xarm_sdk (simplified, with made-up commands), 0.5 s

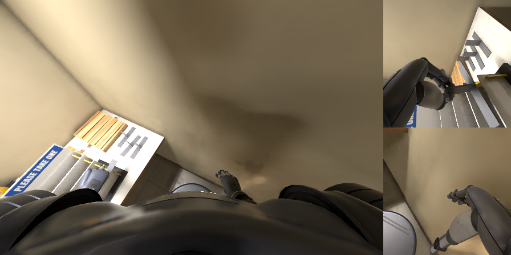R 174 -141 899, -6 11 -99, 100 8 -5, 96, tips 15 -12 123, 21 106 124, 4 106 125, -13 107 122, -28 104 102. L 222 405 999, 36 62 -70, -91 41 -11, 0, tips 15 -38 123, 23 -53 125, 6 -53 125, -11 -42 56, -22 -42 51. Base. Camera 117 0 1585, 50 -1 -87, -2 -100 0
right.set_servo_cartesian([174.1, -141.5, 899.1, -177.3, -6.8, 94.1])
right.set_gripper_position(850)
right.move_thumb(14.9, -12.1, 123.1)
right.move_index(21.1, 105.7, 124.2)
right.move_middle(3.9, 106.4, 125.3)
right.move_ring(-12.6, 106.7, 121.6)
right.move_little(-28.2, 104.4, 102.2)
left.set_servo_cartesian([222.0, 405.0, 998.8, -171.5, 44.8, -108.1])
left.set_gripper_position(0)
left.move_thumb(14.9, -38.5, 123.4)
left.move_index(23.1, -53.2, 125.2)
left.move_middle(5.6, -52.7, 124.8)
left.move_ring(-10.5, -42.5, 55.7)
left.move_little(-21.9, -41.6, 50.6)
base.move(0.0, 0.0, 0.0)

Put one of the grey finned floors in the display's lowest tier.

right.set_servo_cartesian([174.0, -142.1, 898.8, -177.3, -6.8, 94.1])
right.move_index(21.1, 105.6, 124.3)
left.set_servo_cartesian([193.5, 428.2, 1009.7, -170.9, 44.9, -107.8])
left.move_thumb(14.9, -49.5, 119.4)
left.move_index(21.9, -47.3, 123.0)
left.move_middle(5.6, -47.9, 122.0)
left.move_ring(-10.8, -42.8, 55.4)
left.move_little(-21.5, -41.5, 50.6)
base.move(-0.1, 0.0, 0.0)
